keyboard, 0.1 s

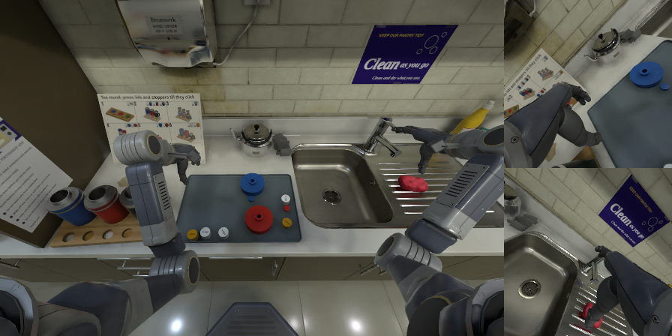R 483 428 427, 0 98 21, -1 -21 98, 96, tips -12 -11 117, 26 138 102, 4 140 113, -16 134 108, -36 121 88. L -202 478 403, 0 100 0, -17 0 -99, 68, tips 15 -5 124, 24 -88 125, 7 -89 125, -10 -40 66, -21 -39 60. Base. Head 0 49. Camera 651, 0 75 66, 100 0 0

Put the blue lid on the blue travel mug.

L> d8 r3 w5 i1
